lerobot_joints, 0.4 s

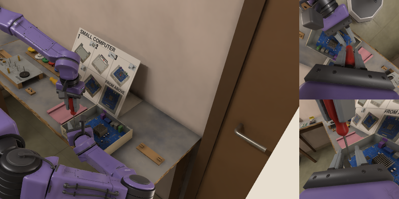R joints 70 52 69 124 141 -17 -70, 413 20 89, 40 86 -31, 91 -42 0, 36. L joints 119 22 67 108 88 85 -101, 414 22 189, -1 0 -100, -44 90 1, 24. Torso joints 755. Base. Camera -56 -701 974, 60 45 -66, 65 -75 8
{"right_j1.pos": 70.3, "right_j2.pos": 51.9, "right_j3.pos": 69.2, "right_j4.pos": 123.8, "right_j5.pos": 141.0, "right_j6.pos": -17.2, "right_j7.pos": -69.5, "right_grip.pos": 39, "left_j1.pos": 118.6, "left_j2.pos": 21.5, "left_j3.pos": 66.6, "left_j4.pos": 108.4, "left_j5.pos": 88.4, "left_j6.pos": 85.3, "left_j7.pos": -101.0, "left_grip.pos": 25, "t1.pos": 754.6, "forward.pos": 0.0, "left.pos": 0.0, "turn_left.pos": 0.0}

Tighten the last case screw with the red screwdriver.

{"right_j1.pos": 35.8, "right_j2.pos": 68.1, "right_j3.pos": 105.7, "right_j4.pos": 125.7, "right_j5.pos": 123.2, "right_j6.pos": 6.3, "right_j7.pos": -74.5, "right_grip.pos": 39, "left_j1.pos": 115.2, "left_j2.pos": 7.3, "left_j3.pos": 70.7, "left_j4.pos": 96.3, "left_j5.pos": 89.3, "left_j6.pos": 86.6, "left_j7.pos": -37.4, "left_grip.pos": 12, "t1.pos": 754.4, "forward.pos": 0.3, "left.pos": 0.0, "turn_left.pos": 0.0}
